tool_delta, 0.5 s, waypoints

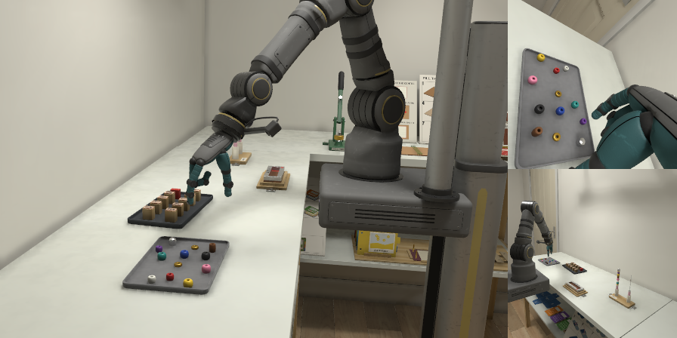R -74 274 946, 0 100 0, -76 0 -65, 50, tips 13 -5 104, 13 79 105, 5 36 63. Base. Camera 1174, 1 23 97, 100 -3 0

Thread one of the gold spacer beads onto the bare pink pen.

R500531557500500514469t501523486i501480487m500500500 B500500500
